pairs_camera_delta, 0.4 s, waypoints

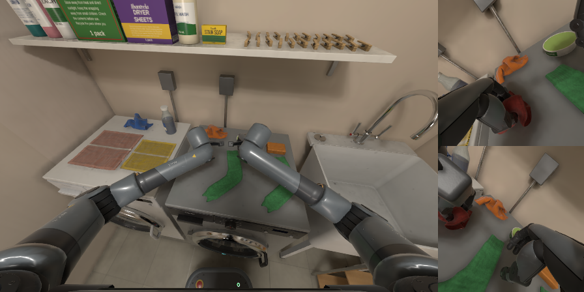R 109 27 699, -1 70 72, -2 -72 70, 37, tips 16 20 123, 26 74 125, 6 74 125, -15 74 121. L -70 40 753, 1 73 68, 10 68 -73, 8, tips 18 -37 122, 25 -62 124, 6 -61 124, -13 -57 121. Base. Head 0 46. Camera 1477, 0 -70 -72

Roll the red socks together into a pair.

R: position x=+0 y=+0 z=+0 thumb thumb_x=+0 thumb_y=+0 thumb_z=+0 index index_x=+0 index_y=-1 index_z=+0 middle middle_x=+0 middle_y=-1 middle_z=+0 ring ring_x=+0 ring_y=+0 ring_z=+0 | L: position x=-5 y=+11 z=-17 rotation rx=-7.8 ry=+2.3 rz=+1.6 grip=-8 thumb thumb_x=+1 thumb_y=-11 thumb_z=-4 index index_x=-1 index_y=+7 index_z=-2 middle middle_x=+0 middle_y=+4 middle_z=-1 ring ring_x=+0 ring_y=+0 ring_z=+0 | base forward=+0 left=+0 turn_left=+0.0
